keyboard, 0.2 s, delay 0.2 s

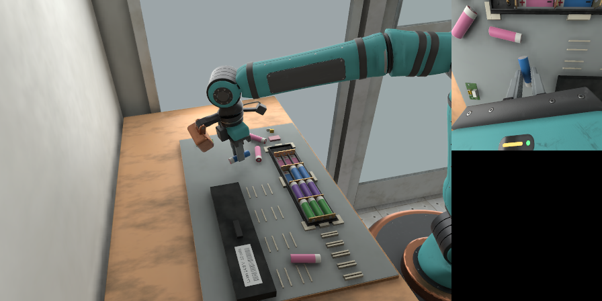R 4 583 789, 12 99 6, 42 1 -91, 18. Camera 648, -3 58 81, 100 6 0

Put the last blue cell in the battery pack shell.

> d26 s11 i4 e20 j1 x3
